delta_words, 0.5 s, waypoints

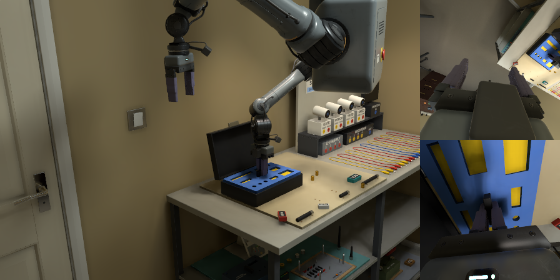R 199 706 1797, 0 100 0, 67 0 -74, 13. L -99 258 1334, 0 100 0, 44 0 90, 94. Base. Camera 803, -1 29 96, 100 4 0

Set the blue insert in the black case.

R down 12 open 14 L right 0 B500500500
